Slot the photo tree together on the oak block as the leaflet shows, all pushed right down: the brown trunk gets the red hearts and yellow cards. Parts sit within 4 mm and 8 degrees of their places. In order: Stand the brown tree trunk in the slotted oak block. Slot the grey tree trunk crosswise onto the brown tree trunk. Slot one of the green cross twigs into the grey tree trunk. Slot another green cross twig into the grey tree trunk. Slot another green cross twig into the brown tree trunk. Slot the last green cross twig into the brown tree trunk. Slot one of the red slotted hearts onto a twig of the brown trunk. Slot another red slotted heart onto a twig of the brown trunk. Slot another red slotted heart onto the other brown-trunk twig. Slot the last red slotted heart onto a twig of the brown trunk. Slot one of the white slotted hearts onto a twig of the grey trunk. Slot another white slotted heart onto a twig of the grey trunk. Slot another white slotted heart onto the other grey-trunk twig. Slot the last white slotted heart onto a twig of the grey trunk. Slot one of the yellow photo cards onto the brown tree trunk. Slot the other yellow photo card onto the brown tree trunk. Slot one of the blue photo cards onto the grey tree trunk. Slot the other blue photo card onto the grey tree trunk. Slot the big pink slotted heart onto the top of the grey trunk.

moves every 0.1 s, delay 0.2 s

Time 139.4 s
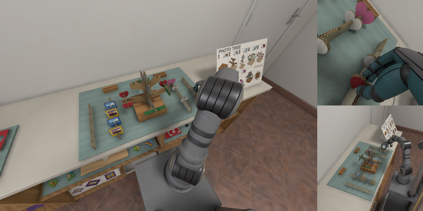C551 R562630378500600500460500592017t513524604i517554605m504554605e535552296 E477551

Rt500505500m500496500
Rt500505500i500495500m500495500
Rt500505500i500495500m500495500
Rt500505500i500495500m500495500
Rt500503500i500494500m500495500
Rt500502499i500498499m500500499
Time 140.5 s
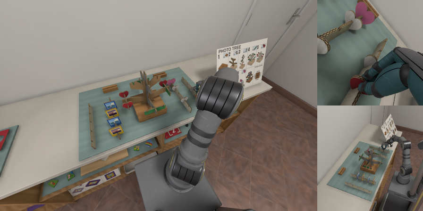C551 R562630378500600500460500592003t513531605i518546606m504547605e535552296 E477551

Ri499494498m500497499
hold
hold
R500493500
R500485500
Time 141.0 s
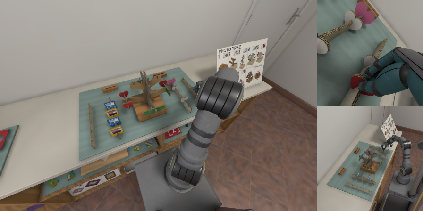C551 R562630378500600500460500592002t513531605i518546606m504547606e535552296 E477551

R498474500
R494468499
R482467495
R469469491
R456472486
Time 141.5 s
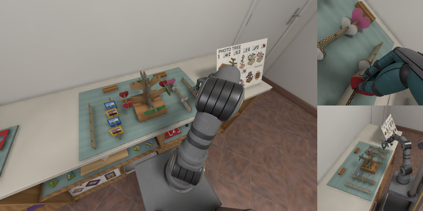C551 R560620378500600500460500592002t513531605i517546606m504547606e533550292 E477551

R449473484
R447471483500499500500
R447470484
R447468484
R448468483499499500500
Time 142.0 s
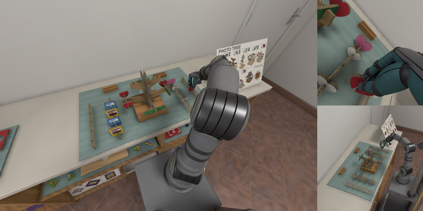C551 R540607371500600500459500591002t513531605i517546606m504547606e526547277 E477551

R449469483
R452474483
R460484485
R469494488500499501500
R481505493
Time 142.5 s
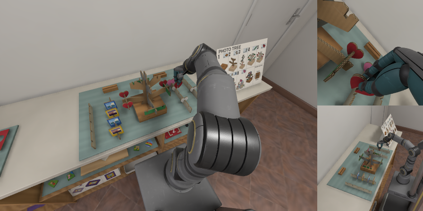C551 R519596364501600500459500591002t513531605i517546606m504547606e523547264 E477551

R490512497
hold
R499506501
hold
hold
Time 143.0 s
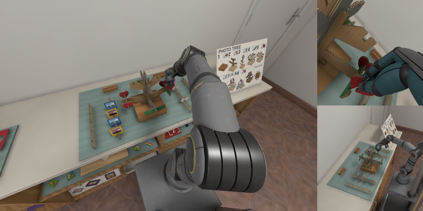C551 R514598362500600500458500591002t513531605i517546606m504547606e523547262 E477551

hold
hold
R500502501502502498500
R499503501504504498500
R499505501504504498500
R499506501502503499500
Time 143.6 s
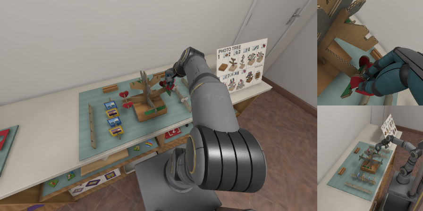C551 R514599362501600502460499592002t513531605i517546606m504547606e522547261 E477551

R500507501
R500508501
R500508500
R500507501
R500507501
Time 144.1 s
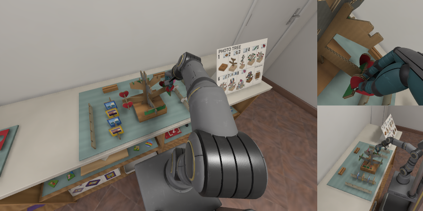C551 R514602362502600504462497593002t513531605i517546606m504547606e522548260 E477551

R500507501
R500507500
R500507500
R500507501
R500508501
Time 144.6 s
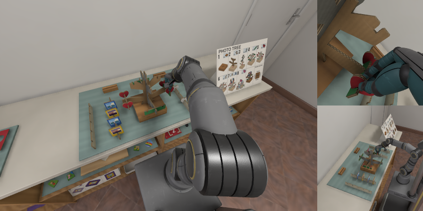C551 R513605362502600504462497593002t513531605i517546606m504547606e522547260 E477551

R501507501
hold
hold
hold
Rt500506498i500495498
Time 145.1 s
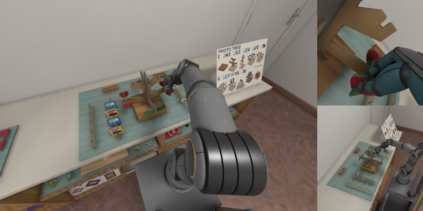C551 R514607362502600504462497592002t513531605i517546606m504547606e522547261 E477551

Rt500503499i500498499m500499499
Rt500499500i500501500m500501500
hold
Rt500498500i500502500m500502500
Rt500498500i500502500m500503500
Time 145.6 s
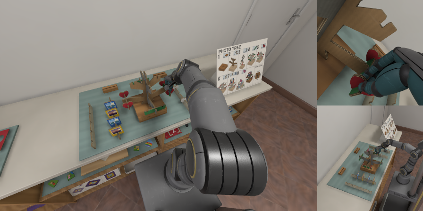C551 R514607362502600504462497592005t512530605i518547606m504547606e522547261 E477551

Rt500496500i500504500m500504500
Rt500494500i500508500m500507500
Rt500496499i500506499m500505499
hold
hold
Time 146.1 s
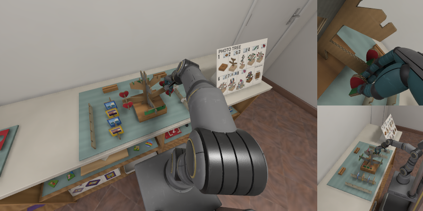C551 R514607362502600504462497592016t512525605i518553606m504554605e522547261 E477551

hold
hold
Rm500499500
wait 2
R500493501i500499500
R500484501
R501475505
R503474510
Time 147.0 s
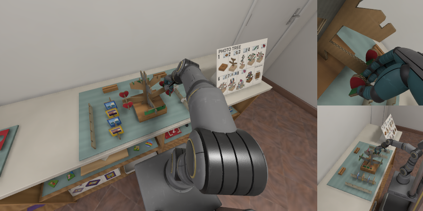C551 R514605362502600504462497593017t512524604i518554605m504554605e522547260 E477551

R508485522499500501500
R513501534498500502500
R517519544497499504500
R519530550497499505500
R520537552497499506500
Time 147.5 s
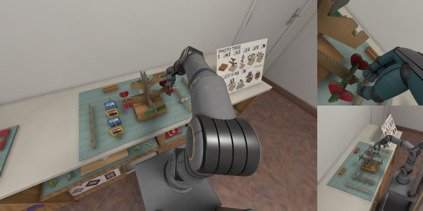C551 R517601372500600501462499592017t512524604i518554605m504554605e524546271 E477551

R521539551497499506500
R519540546496499507500
R517538538496500507500
R512532525497500506500
R507525513e511510520
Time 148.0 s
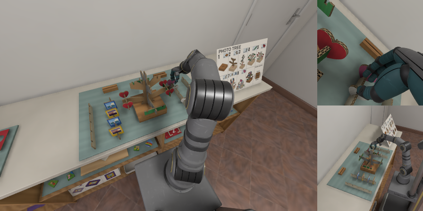C551 R526619393490599495460501592017t512524604i518554605m504554605e528551297 E477551

R502515505
hold
hold
hold
hold
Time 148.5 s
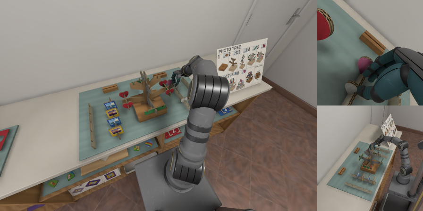C551 R527624395488599494460500592017t512524604i518554605m504554605e531554302 E477551

R501506499
R501512498
R501517498
R500516499
R500511500
hold
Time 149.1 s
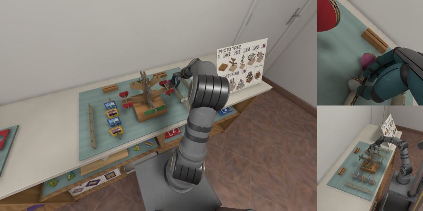C551 R527629394488599494460501592017t512524604i518554605m504554605e531554303 E477551

hold
Rt500502500i500498500m500499501
Rt500504500i500496500m500496501
Rt500504500i500496500
Rt500504500i500496500m500495500
Rt500504500i500495500m500495500
Rt500504500m500495500
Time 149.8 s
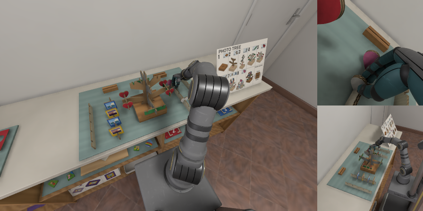C551 R527629395488599494460500592010t513528604i518550605m504550605e532555303 E477551

Rt500504500i500495500m500495500
Rt500499500i500496500m500495500
Rt500503499i500498499m500500499
Rt501506498i500498498m500500499
Ri500499499
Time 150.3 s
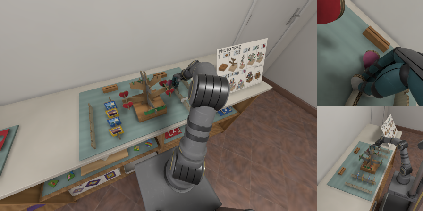C551 R527629395488599494460500592003t513529605i518545606m503545606e532555303 E477551

Ri500498499m500499500
R500500500i500497499
Rt500505499
hold
hold
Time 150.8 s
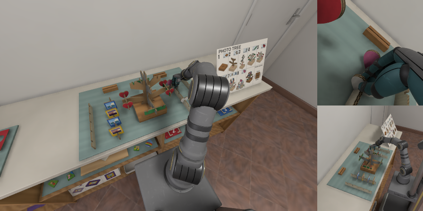C551 R527630395488599494460500592003t513531604i518546605m503546605e532555303 E477551

R500493500
R500484500
R499472501500501500500
R499465501500503500500
R497464501500508500500
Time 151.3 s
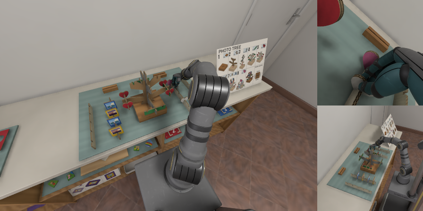C551 R527625394488599494461500592003t513531605i518546605m503546605e531554302 E477551

R496467500500513500500
R494471500500518500500
R493473500500521500500
R493474500500522500500
R492474501500522500500
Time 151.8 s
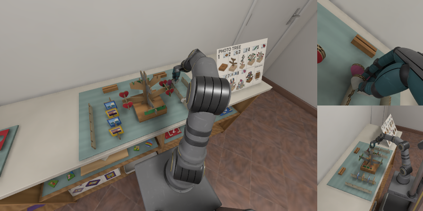C551 R525613395487599496476500597003t513531605i518546605m503546605e527551295 E477551

R492474501500523500500
R492474501500523500500
R492474500501523500500
R491474501501523500500
R486477501500523500500
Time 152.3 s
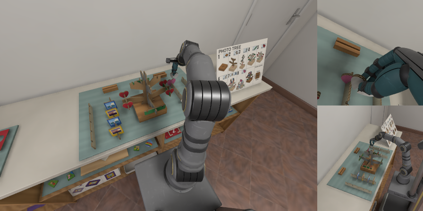C551 R522602395486599501509501600003t513531605i518546605m503546605e524549290 E477551

R480480501500523500500
R472483502500523500500
R465487502501524500500
R456492503501524500500
R449496502500523500500
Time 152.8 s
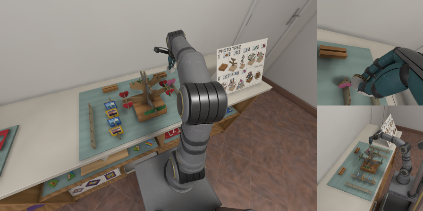C551 R514592395488599506541500591003t513531605i518546605m503546605e520549290 E477551

R442500503500523500500
R439502502500523500500
R437503497501523500500
R438503490501523500500
R441503480501523500500
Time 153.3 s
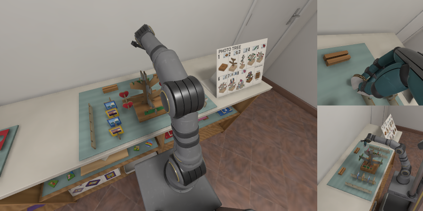C551 R492591396491599510570499572003t513531605i518546605m503546606e509555301 E477551

R445504472500522500500
R453508470500519501500
R462512473500516501500
R477516482500510500500
R488518491
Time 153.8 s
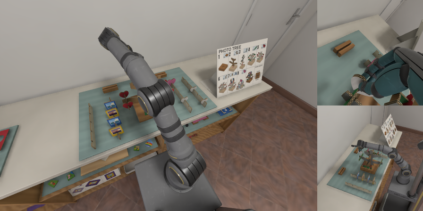C551 R468593387494599513589499546003t513531605i518546605m503546606e495563305 E477551

R497513497
R500507500i499497499m500497498
hold
hold
R501500501499500501500
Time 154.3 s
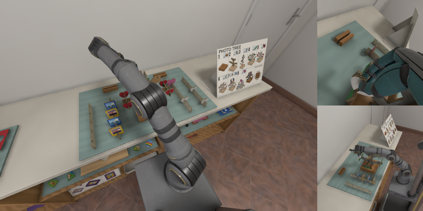C551 R463599384495599514591499541003t513531605i518546605m503546605e493564305 E477551

R502500501498499501500
R503501501497497501500
R503503500
R502505500m500499500
R501506500
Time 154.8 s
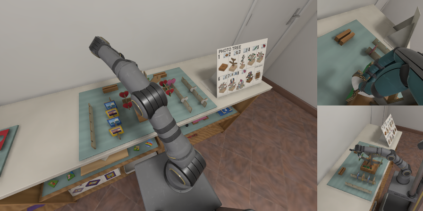C551 R464599384494599511590501543002t513531605i517546605m503545605e493564305 E477551

R500506501
R501507500
R501507500
R501507500
R500506501
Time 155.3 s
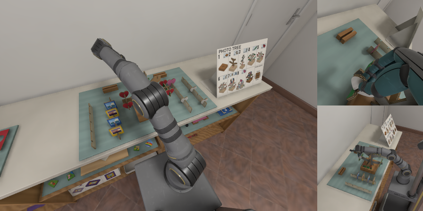C551 R464602384494599511590501543003t513531605i517546605m503546605e494563305 E477551

R501507501
R501507500499499500500
R501507500
R501507500
hold
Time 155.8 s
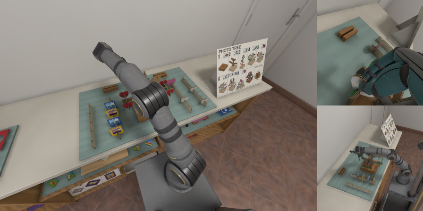C551 R464605384494599510590501544003t513531605i517546605m503546605e494563304 E477551

R501503500
hold
R500500500
hold
hold
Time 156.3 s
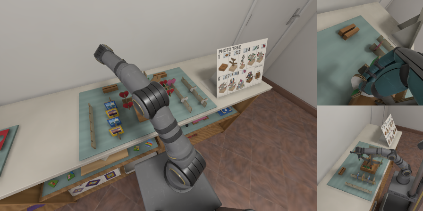C551 R464607384494599510590501544003t513531605i517546605m503546605e494563304 E477551

Rt500502500i500499500m500499500
Rt500499500i500501500m500501500
Rt500499500i500501500
Rt500498500i500502500m500502500
Rt500498500i500503500m500503500
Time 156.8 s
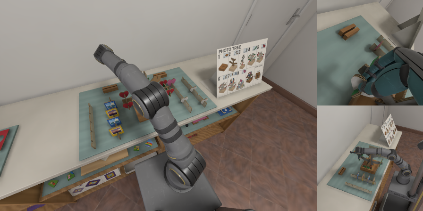C551 R464607383494599510590501544005t513529605i517548605m503547605e494563304 E477551

Rt500496500i500504500m500504500
Rt500496500i500505500m500506500
Ri500504500
hold
hold
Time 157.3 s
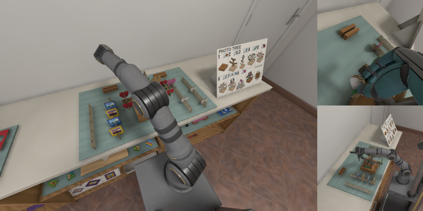C551 R464607383494599510590501544015t512525605i517553605m503553605e494563304 E477551

hold
hold
hold
R501492500
R502483501500499500500
R506469503500498500500
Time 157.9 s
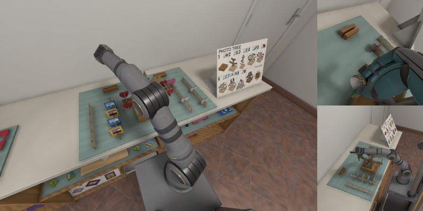C551 R464606383494599510590501544016t512525605i518554605m503554605e494563304 E477551

R512461507500495500500
R526460515499491499500
R540466521498486499500
R554478522497482498500
R561489519497479497500
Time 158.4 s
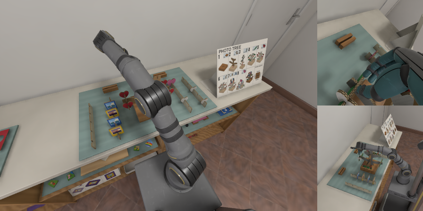C551 R473591388494600508584501554016t512525605i518554605m503554605e498562305 E477551

R565499515497479497500
R566505512497479497500
R566509510498479497500
R566510509498479497500
R565510508498479497500
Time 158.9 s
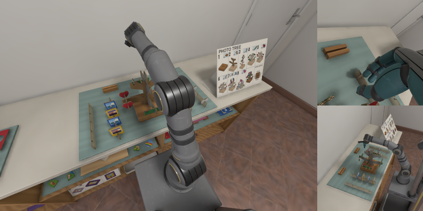C551 R500592394497600502563501577016t512525605i518554605m503554605e512553298 E477551

R564511508498479496500
R561512506498478496500
R557514505499478496500
R552515503499478496500
R548516502499478495500
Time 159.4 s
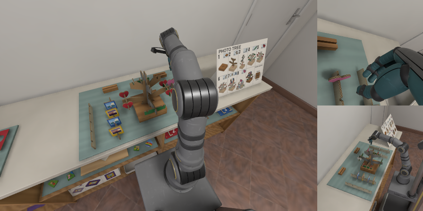C551 R527597396502600499536500593016t512525605i518554605m503554605e521550293 E477551

R543517500499478495500
R538519499500477495500
R532521497500477496500
R528522496500477496500
R525522494500478495500
